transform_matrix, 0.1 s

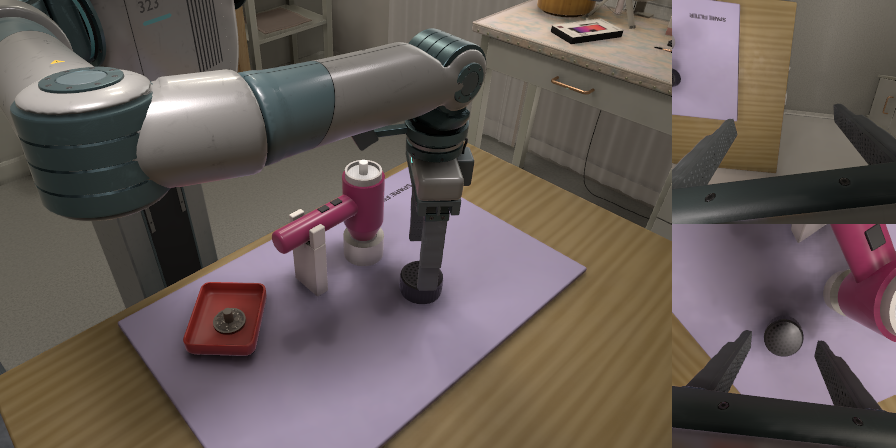R 619 -79 72, 0 0 -100, -57 82 0, 84. L 692 276 348, 0 0 -100, 0 100 0, 128. Camera 842 -577 568, -46 63 -63, 82 57 -3
right matrix: -0.819 -0.574 -0.002 0.619 -0.574 0.819 -0.002 -0.079 0.003 0.000 -1.000 0.072; gripper: 0.084
left matrix: -1.000 0.000 -0.002 0.692 0.000 1.000 -0.001 0.276 0.002 -0.001 -1.000 0.348; gripper: 0.128

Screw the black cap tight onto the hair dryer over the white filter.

right matrix: -0.819 -0.574 -0.004 0.620 -0.574 0.819 -0.001 -0.078 0.004 0.001 -1.000 0.052; gripper: 0.072
left matrix: -1.000 0.000 -0.001 0.692 0.000 1.000 0.000 0.276 0.001 0.000 -1.000 0.348
